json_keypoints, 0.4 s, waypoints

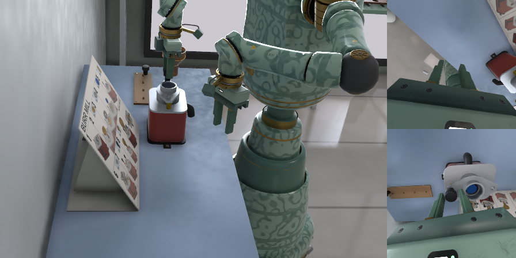R 415 -35 967, 0 0 -100, 7 100 0, 35. L 376 319 984, 0 0 -100, 31 -95 0, 37. Base. Camera 878 1327 1677, -32 -78 -54, -94 33 8
{"right": {"points": [414.9, -34.5, 1086.8, 413.1, -62.1, 966.9, 417.2, -7.6, 966.8]}, "left": {"points": [375.8, 318.5, 1104.5, 384.3, 291.4, 984.5, 366.7, 345.7, 984.5]}, "base": [0.0, 0.0, 0.000]}

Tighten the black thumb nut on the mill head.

{"right": {"points": [414.2, -34.0, 1086.1, 398.1, -43.8, 966.0, 431.9, -25.2, 966.2]}, "left": {"points": [375.9, 318.4, 1104.5, 384.4, 291.3, 984.5, 366.8, 345.5, 984.5]}}
